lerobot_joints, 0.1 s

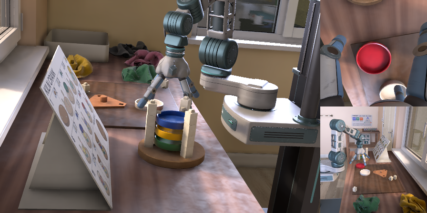R joints 33 -80 0 127 0 53 102, 397 113 75, 0 0 -100, 56 -83 0, 160, tips 0 -90 158, 122 0 140, 0 91 158, -123 0 139. Torso joints 465. Camera 650 1476 509, -15 -94 -31, -99 13 9
{"j1.pos": 33.5, "j2.pos": -79.5, "j3.pos": -0.2, "j4.pos": 127.0, "j5.pos": 0.2, "j6.pos": 53.3, "j7.pos": 101.6, "grip.pos": 100, "thumb_x.pos": 0.0, "thumb_y.pos": -90.4, "thumb_z.pos": 158.1, "index_x.pos": 122.0, "index_y.pos": 0.0, "index_z.pos": 140.0, "middle_x.pos": 0.0, "middle_y.pos": 91.1, "middle_z.pos": 158.0, "ring_x.pos": -123.0, "ring_y.pos": 0.0, "ring_z.pos": 139.0, "t1.pos": 465.2}

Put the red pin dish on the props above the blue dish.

{"j1.pos": 33.3, "j2.pos": -79.4, "j3.pos": 2.1, "j4.pos": 128.6, "j5.pos": 0.2, "j6.pos": 49.4, "j7.pos": 101.8, "grip.pos": 88, "thumb_x.pos": 0.0, "thumb_y.pos": -79.4, "thumb_z.pos": 157.1, "index_x.pos": 123.9, "index_y.pos": 0.0, "index_z.pos": 138.2, "middle_x.pos": 0.0, "middle_y.pos": 80.1, "middle_z.pos": 157.0, "ring_x.pos": -123.9, "ring_y.pos": 0.0, "ring_z.pos": 138.1, "t1.pos": 465.2}
